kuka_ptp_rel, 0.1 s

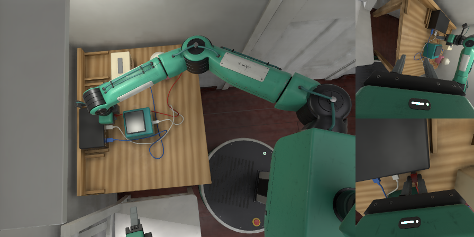R joints 79 21 -87 59 82 -84 22, 749 -166 41, -1 0 -100, 28 -96 0, 16. L joints 58 59 -53 124 81 -63 80, 542 174 193, 35 -57 -74, 23 -72 66, 50. Torso joints 561. Base. Camera 436 -3 977, 5 -21 -98, -98 -20 0

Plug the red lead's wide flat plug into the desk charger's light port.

R: PTP_REL {A1 0.02, A2 -0.29, A3 0.08, A4 -0.98, A5 0.03, A6 -0.01, A7 -0.93}
R: GRIP(8.7)
